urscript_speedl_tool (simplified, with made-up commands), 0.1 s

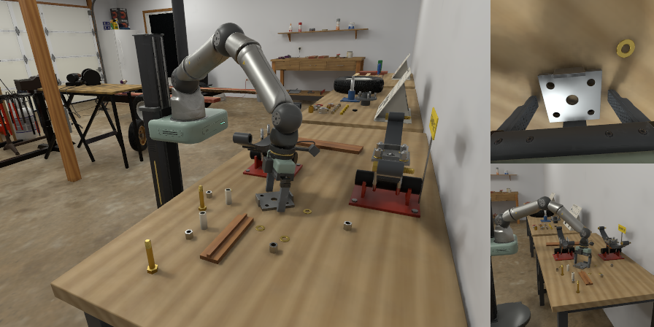R 70 402 750, -14 99 -3, 18 0 -98, 110. Base. Camera 1216, -1 37 93, 100 3 0

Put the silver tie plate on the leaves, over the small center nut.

speedl(in_tool([0.000, 0.001, -0.008, 0.00, 0.00, 0.00]), a=5)
rq_move(93)
set_base([0.000, 0.000, 0.00])
